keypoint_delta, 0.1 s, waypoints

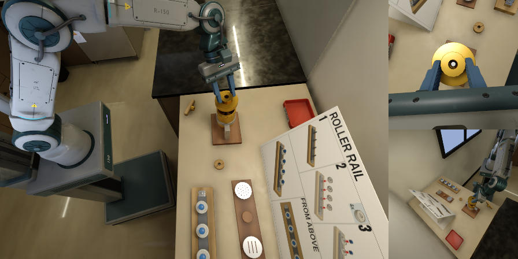R 37 476 364, 19 88 -43, -91 0 -41, 39. Camera 706, -12 88 46, 99 14 0

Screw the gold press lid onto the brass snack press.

R500503500464500483535500514
